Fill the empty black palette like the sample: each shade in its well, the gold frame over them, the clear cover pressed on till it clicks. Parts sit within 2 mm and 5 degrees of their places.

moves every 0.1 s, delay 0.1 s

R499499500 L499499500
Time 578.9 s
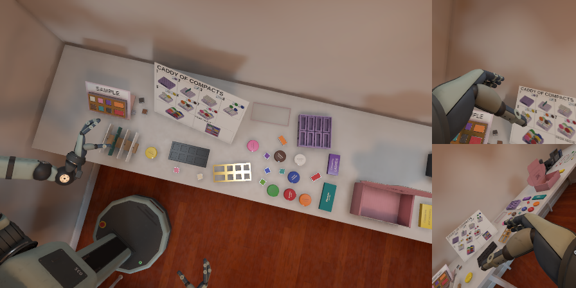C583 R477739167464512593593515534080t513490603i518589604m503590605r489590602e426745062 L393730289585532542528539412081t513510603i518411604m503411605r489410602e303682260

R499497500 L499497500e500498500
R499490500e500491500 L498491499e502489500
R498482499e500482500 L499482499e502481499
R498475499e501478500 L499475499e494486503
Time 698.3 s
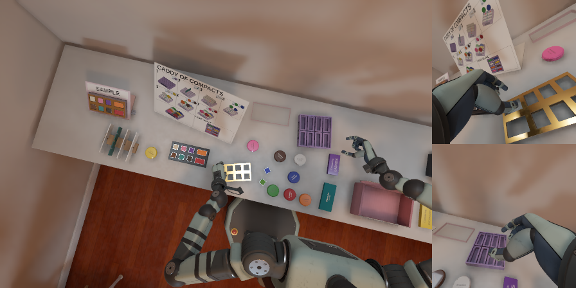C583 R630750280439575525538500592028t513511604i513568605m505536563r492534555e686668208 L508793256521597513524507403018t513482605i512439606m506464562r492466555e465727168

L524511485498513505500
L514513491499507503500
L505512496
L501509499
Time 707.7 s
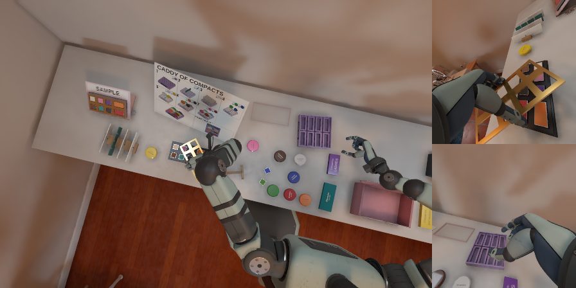C583 R630750280439575525538500592028t513511604i513568605m505536563r492534555e686668207 L473788268487599511585505553081t513511603i518416606m503416605r489416602e494685253

L492504504500482500500t501493502i500499500r500500499e511509508
L493504505500482500500e509511507
L493504505500482500500e506515506
L492504505500481500500t499495502m500502501r500503501
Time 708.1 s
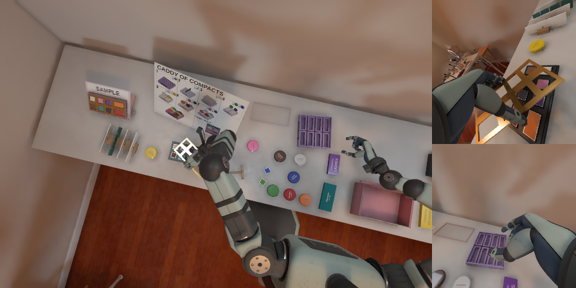C583 R630750280439575525538500592028t513511604i513568605m505536563r492534555e686668207 L470791271485599507567505574081t514510604i518414605m503415605r489415601e497690255

L491504504500481500500
L492504504500482500500
L493504505500482500500i500502500r500502500
L492505504500482500500
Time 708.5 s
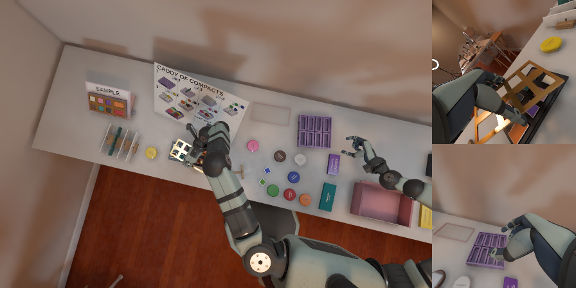C583 R629750280439575525538500592028t513511604i513568605m505536563r492534555e686668207 L466793273484599502547506588081t514510603i518414605m503415606r489416602e499695257

L492507503500483500500t498495501m501503500
L494513503501485500500e516533506
L496517503501489500500r501503501e516534503
L498516501500494500500e512528500
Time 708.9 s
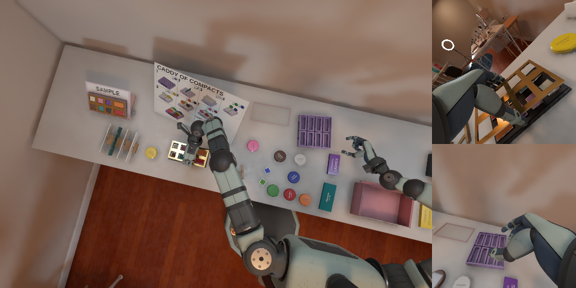C583 R629750280439575525538500592028t513511604i513568605m505536563r492534555e686668207 L463798275484599499524505597081t513510603i518415605m504416606r489416602e504707259

L500511499e507517499
L501504498t500495502m500502500r500501500e503508499
hold
hold
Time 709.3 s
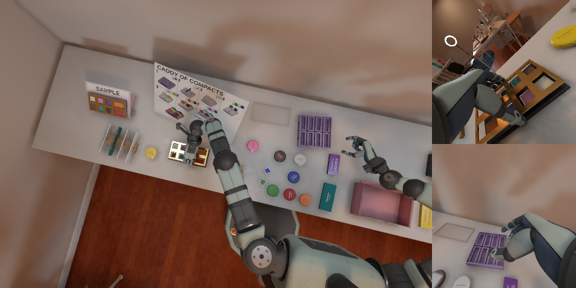C583 R630750280439575525538500592028t513511604i513568605m505536563r492534555e686668207 L463802275484599498521505598081t513510603i518415605m504416606r489416602e507715259

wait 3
L500498498
hold
hold
L501499498
L501500498
hold
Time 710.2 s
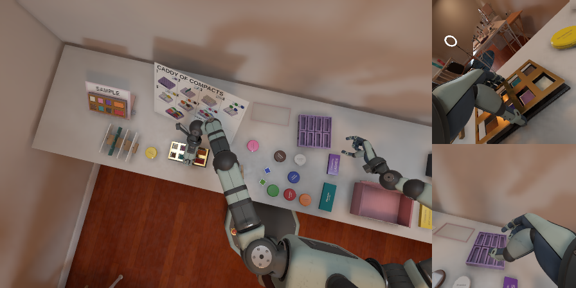C583 R630750280439575525538500592028t513511604i513568605m505536563r492534555e686668207 L463802275484599498521505598081t513510603i518415605m504415605r489415602e506715259

L501500498
hold
hold
hold
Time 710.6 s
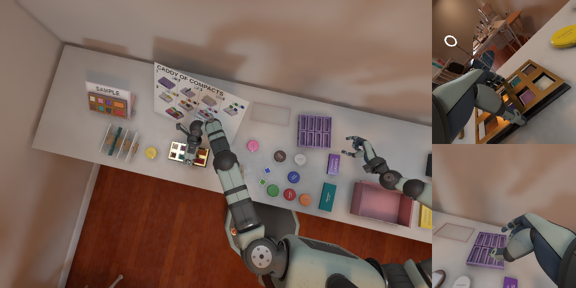C583 R630750280439575525538500592028t513511604i513568605m505536563r492534555e686668207 L463802275484599498521505598081t513510603i518415605m504415605r489415602e506715259

L501501498500500502500
L501503498500501503500
L501504498
L501503498501500501500
L501503498
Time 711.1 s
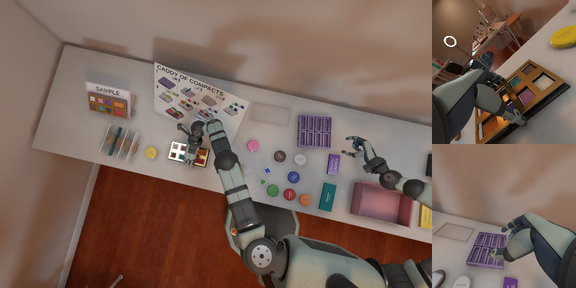C583 R630750280439575525538500592028t513511604i513568605m505536563r492534555e686668207 L463804275481598498522506597081t513510603i518415605m504415605r489415602e507717259

L501503498
L501504498
L501503498
hold
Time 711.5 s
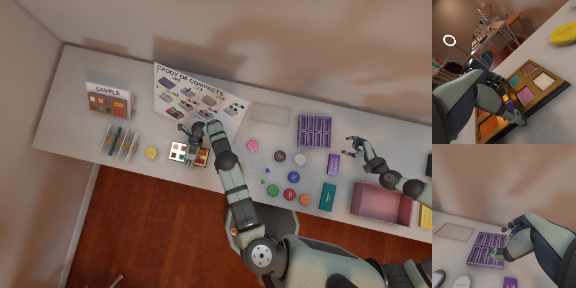C583 R630750280439575525538500592028t513511604i513568605m505536563r492534555e686668207 L463806275481598499522506597081t513510603i518415605m504415605r489415602e508719258

hold
Lt500497501m500502500
L500498499t500499500i500501500m500501500r500501500
Lt500501500i500499500m500499500r500499500
hold
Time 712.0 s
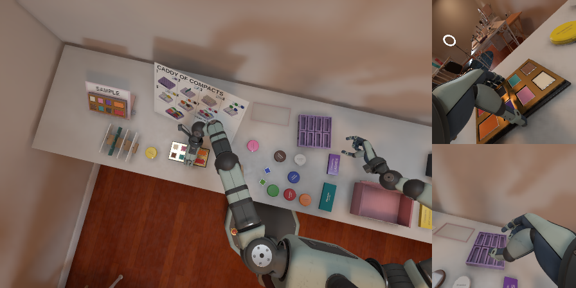C583 R630750280439575525538500592028t513511604i513568605m505536563r492534555e686668207 L463806275481598499522506597081t513511603i518415605m504415605r489415602e508719258

Lt500501499i500498500m500499500r500498500
L501498498t500501499m500498500
Lt500503498i500497499m500497500r500497500
Lt500504498i500496498m500494499r500495500
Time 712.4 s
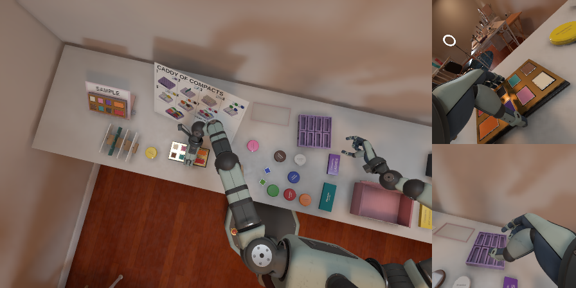C583 R630750280439575525538500592028t513511604i513568605m505536563r492534555e686668207 L463806275481598499522506597081t513511603i518412605m504414605r489414602e508719258

L500499498t500502499i500495497r500494499
Li500496498
Lt499499501m500498499
Rt500494501i500507500m500501504r500500501
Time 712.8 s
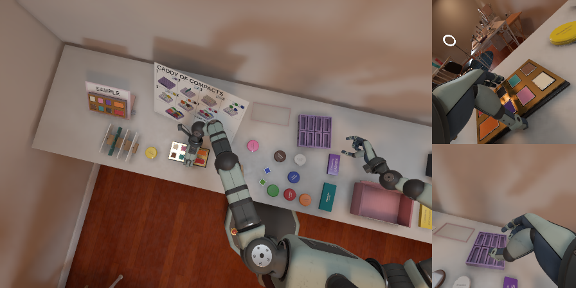C583 R630750280439575525538500592028t513511604i513568605m505536563r492534555e686668207 L463806275481598499522506597081t513514601i518411604m504408604r489408601e508719258

Rt500481499i501522496m499510520r500499511
Rt499469494i503531491m498539534r498520535
Rt498466487i505534485m498566525r497553540
Rt499475486i503523488m499565508r496576520
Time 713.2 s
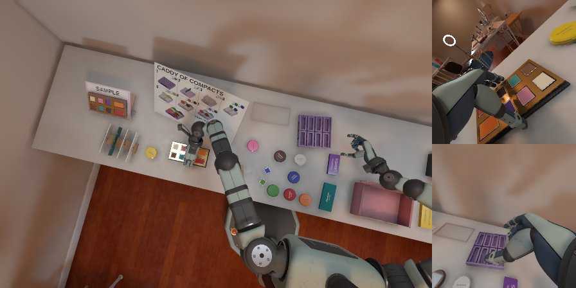C583 R630750280439575525538500592058t512495604i514587602m504546583r491534569e686668207 L463806275481598499522506597081t512514602i518411604m504407604r489407601e508719258

Ri502513492r500561499
Rt501494494
Rt501497497r501510494
L501498498500500501500
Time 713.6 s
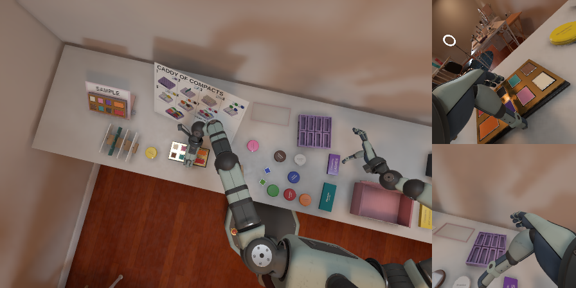C583 R630750280439575525538500592080t512470590i517610590m503609592r489608590e686668207 L463806275481598499522506597081t512514602i518411604m504407604r489407601e508719258

Rr500501499 L501493498501500504500
L501487498502500507500
L502480497502501510500
L503476497503501514500
